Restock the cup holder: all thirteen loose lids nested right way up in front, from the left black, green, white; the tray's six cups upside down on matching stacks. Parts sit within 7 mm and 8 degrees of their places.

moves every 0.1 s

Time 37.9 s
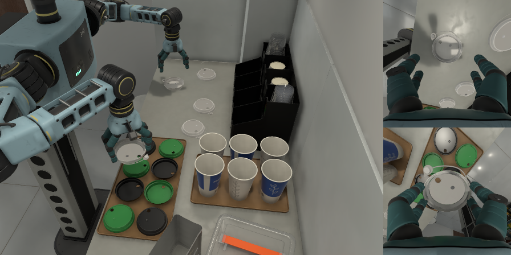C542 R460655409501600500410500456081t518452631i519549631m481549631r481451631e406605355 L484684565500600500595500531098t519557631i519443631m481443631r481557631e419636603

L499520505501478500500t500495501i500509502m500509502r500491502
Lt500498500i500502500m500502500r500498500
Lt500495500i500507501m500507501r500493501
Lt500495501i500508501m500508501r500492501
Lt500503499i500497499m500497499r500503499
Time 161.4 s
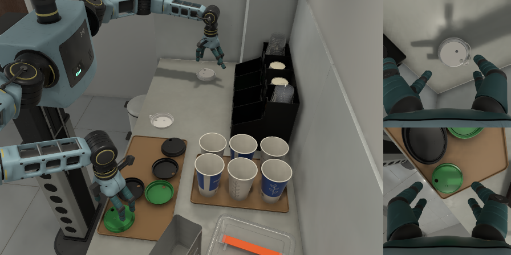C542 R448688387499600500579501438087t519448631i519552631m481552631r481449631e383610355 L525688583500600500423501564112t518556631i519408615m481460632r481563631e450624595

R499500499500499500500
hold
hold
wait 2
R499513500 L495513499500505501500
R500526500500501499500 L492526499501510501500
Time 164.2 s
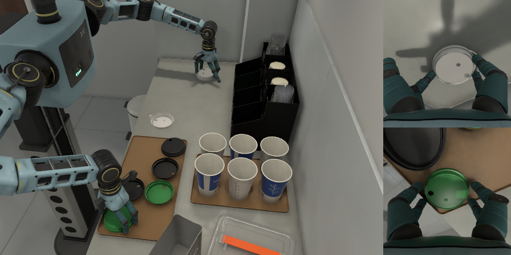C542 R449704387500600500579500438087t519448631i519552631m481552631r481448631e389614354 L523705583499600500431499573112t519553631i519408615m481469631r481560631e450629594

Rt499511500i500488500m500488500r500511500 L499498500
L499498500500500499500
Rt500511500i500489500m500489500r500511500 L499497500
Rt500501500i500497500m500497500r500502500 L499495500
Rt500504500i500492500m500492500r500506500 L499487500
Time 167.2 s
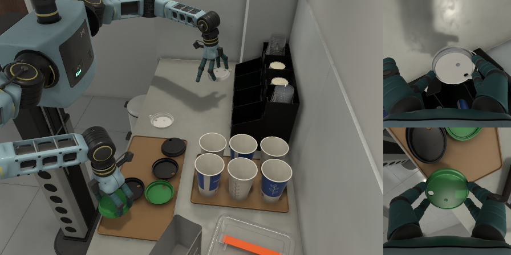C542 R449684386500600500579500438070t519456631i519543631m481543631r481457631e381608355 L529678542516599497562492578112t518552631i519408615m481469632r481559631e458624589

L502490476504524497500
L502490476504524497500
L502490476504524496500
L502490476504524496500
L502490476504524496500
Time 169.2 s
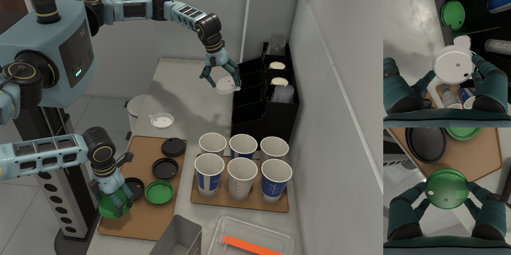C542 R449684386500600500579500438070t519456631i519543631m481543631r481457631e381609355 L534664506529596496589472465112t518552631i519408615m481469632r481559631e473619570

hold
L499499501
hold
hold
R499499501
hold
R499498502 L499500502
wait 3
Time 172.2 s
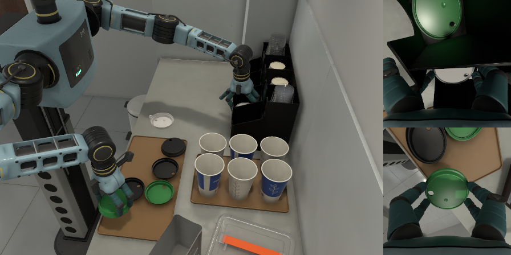C542 R449684386500600501579500438070t519456631i519543631m481543631r481457631e381609355 L554693503512599499591489460112t518552631i519408615m481469632r481559631e479627537

Lt500509499m500489500r500504500
Lt500514499m500483500r500502501
Lt500515498m500482499
Lt500508498m500494499r500502500
Lt500505498m500504500r500501500
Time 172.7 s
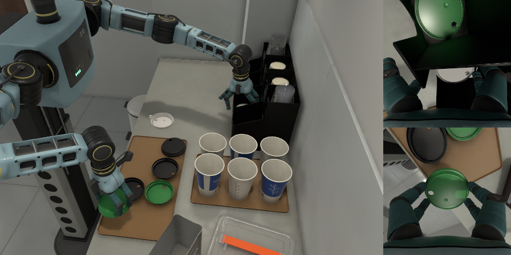C542 R448684387500600500579500438070t519456631i519543631m481543631r481457631e381609355 L554693504512599499591489461112t518561631i519408615m481454631r481562632e479627537

Lt501500498m500507500
Lt501498498m500506500
Lt501496498
Lt500495499
Lt500497501
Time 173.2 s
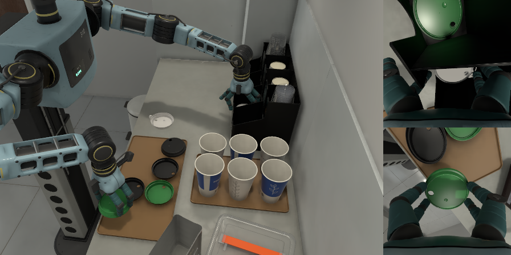C542 R449684386500600501579500438070t519456631i519543631m481543631r481457631e381609355 L554692503512599499591489460112t519555629i519408615m481460631r481563632e479627537

Lt500500502r500500499
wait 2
Lr500501500
L494497503499500500500
L485494506
L481495508
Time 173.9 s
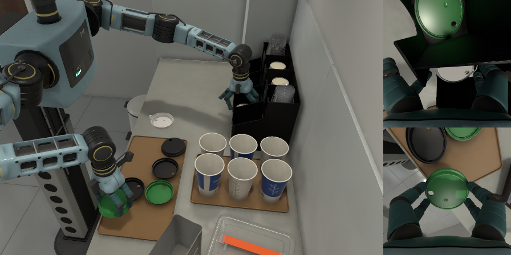C542 R449684386500600501579500438070t519456631i519543631m481543631r481457631e381609355 L553692504512599499591488460112t519556631i519408615m481460631r481563631e479627540

L483501507
L490506505
L496507502
hold
L501502500
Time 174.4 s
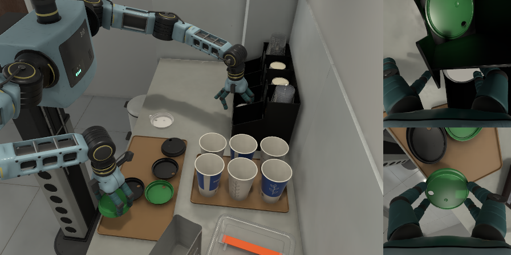C542 R449684386500600501579500438070t519456631i519543631m481543631r481457631e381609355 L549693505512599498591488461112t519556631i519408615m481460631r481563631e478628547

hold
L501500501
Lt499500501
L499500501r500499500
L497500501
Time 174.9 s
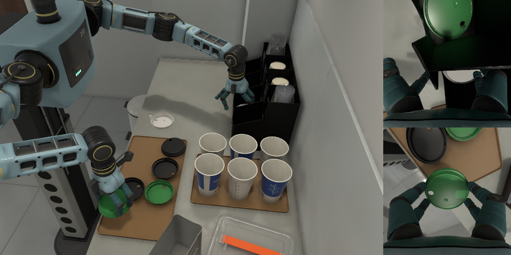C542 R449684386500600500579500438070t519456631i519543631m481543631r481457631e381609355 L550693505512599498591488461112t518556631i519408615m481460631r481563631e478628546

L496500501t500499500
L496500501
L496500501t501498500
Lt501498499
Lr500501500
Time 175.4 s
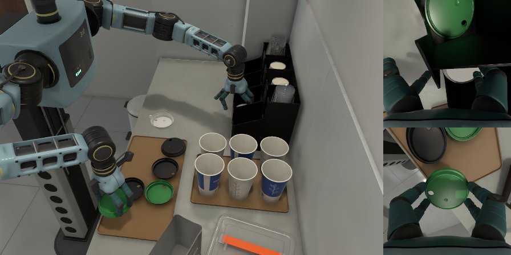C542 R449684386500600501579500438070t519456631i519543631m481543631r481457631e381609355 L549693505512599498591488461112t519555631i519408615m481460631r481563631e478628547

hold
Lt500501500
L499497501499499499500r500499501
L500483500499499494500
L499467499498499488500r500498501
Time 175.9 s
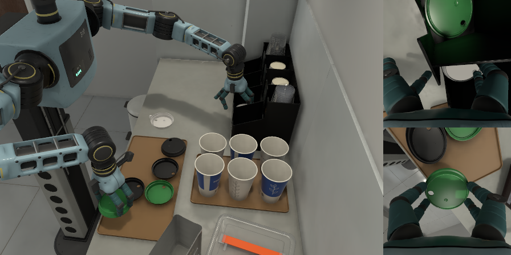C542 R449684386500600501579500438070t519456631i519543631m481543631r481457631e381609355 L549692505514599498591487461112t519556630i519408615m481460631r481563631e478628548

Rt499506500i501491500m501492500r501508500 L499449499498500486500r500499500
Ri501491500m501492500r501508500 L497439498498500487500
Ri501491500m501492500r501508500 L495439491498500491500
Ri501491500m501492500r501508500 L494447485r500501500
Ri501491500m501492500r501508500 L495464486
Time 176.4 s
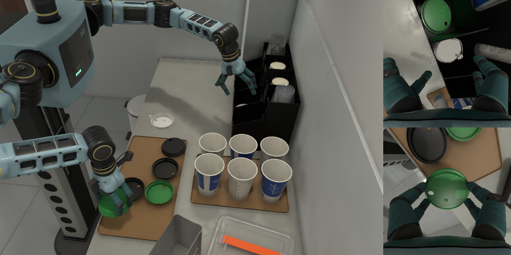C542 R449684387500600500579500438070t518456631i519543631m481543631r481457631e381609355 L548669501529595495588471462112t519556630i519408615m481460631r481563632e477621558

hold
L498492497
L498497500
hold
hold
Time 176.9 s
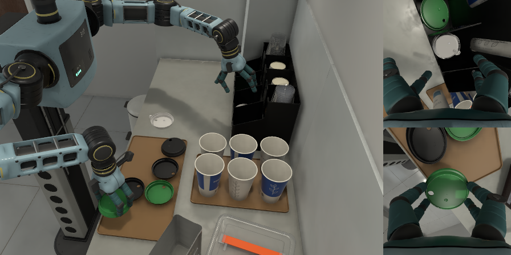C542 R449684387500600500579500438070t518456631i519543631m481543631r481457631e381609355 L548666500529596495588471462112t519556630i519408615m481460631r481563632e478619557

hold
L483496503501500500500
L465494503
L447497497501501502500
L437504487501501505500
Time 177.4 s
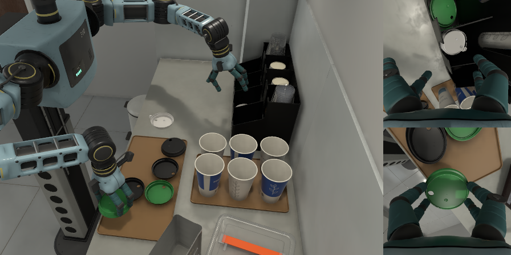C542 R449684386500600501579500438070t518456631i519543631m481543631r481457631e381609355 L540665500529595496588471462112t519556630i519408615m481460631r481563632e476619562

L435513474501501508500
L437521464501500510500
L440525458502500511500
L440527456502500511500
L440527456502500511500
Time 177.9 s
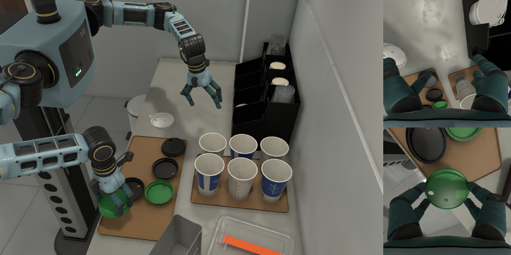C542 R449684386500600501579500438070t518456631i519543631m481543631r481457631e381609355 L515673486518598498590482461112t519556630i519408615m481460631r481563632e477624559

L440527456501500511500
L440527456501500511500
L442527457501500510500
L449524462500500509500
L457520469500500508500
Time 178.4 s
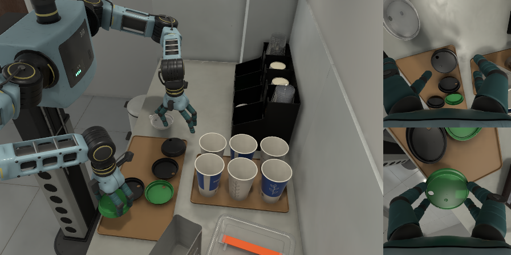C542 R449684386500600500579500438070t518456631i519543631m481543631r481457631e381609355 L490685467503600500592497461112t519556630i519408615m481460631r481563632e478631544

L472512481
L484506491
hold
hold
hold
hold
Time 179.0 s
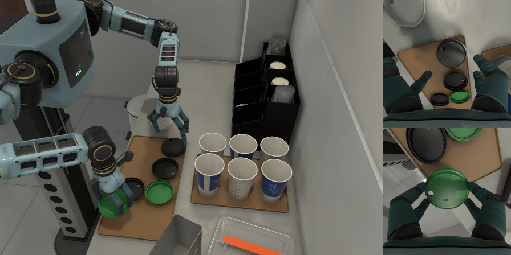C542 R449684387500600500579500439070t518456631i519543631m481543631r481457631e381609355 L484687463500600500592500461112t519556630i519408615m481460631r481563632e477633540

L499513501
L498527502
L498537503
L498538503
L498533502
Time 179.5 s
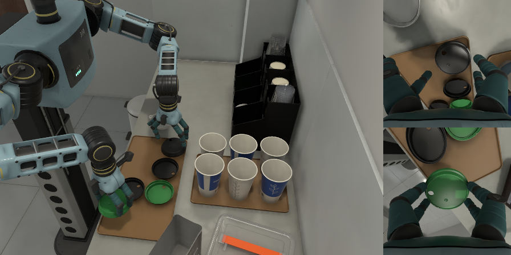C542 R449684386500600501579500438070t518456631i519543631m481543631r481457631e381609355 L484697464500600500592501461112t519556630i519408615m481460631r481563632e475637540

L498526502
L498517502
L499508501
Lt499500501
Lr500499499
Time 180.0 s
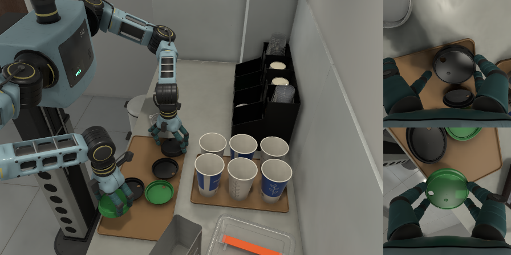C542 R449684386500600500579500438070t518456631i519543631m481543631r481457631e381609355 L484703464500600500592500461112t519557631i519408615m481460631r481564631e474640539

Lt498499502r500500499
Lr500500498
Lt500499501m500513500r500496500
Lt501492500
Lt501492499r500497501
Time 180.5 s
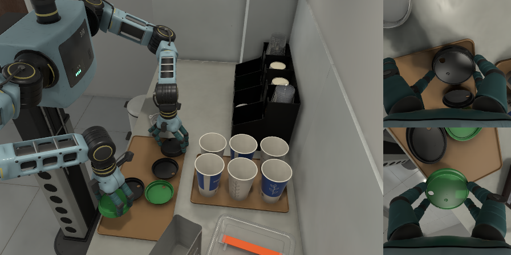C542 R449684386500600501579500438070t518456631i519543631m481543631r481457631e381609355 L484704464501600500592499461112t519556631i519408615m481468632r481562630e474640539

Lm500508499r500497501
Lm500512498r500495502
Lm500511499r500494503
Lt500497501r500493504
Lr500491504
Lt500497501r500490503
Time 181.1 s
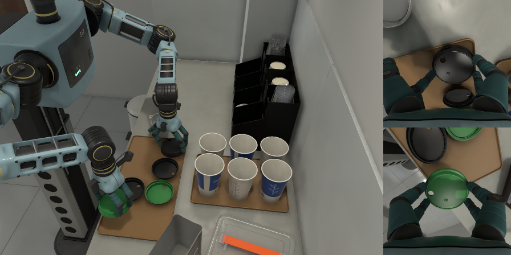C542 R449684386500600500579500438070t518456631i519543631m481543631r481457631e381609355 L484703464501600500592499461112t519553630i519408615m481469632r481562632e474640540

hold
hold
R507501517 L499494502
R516503534 L500485503
R525505551 L503472507
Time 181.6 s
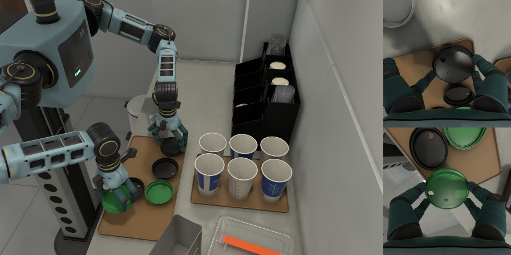C542 R452684392500600500579500438070t518456631i519543631m481543631r481457631e385611355 L484701464500600500592500461112t519553631i519408615m481470632r481559633e475639540

R529506561 L508462515500499499500r500503497
R531507567 L516464530500498498500r500506495
R531507569 L524470544500497496500r500506495
R532507570 L529477554500496496500m500507499r500503498
R532507570 L532479558500496495500t500495500r500498501
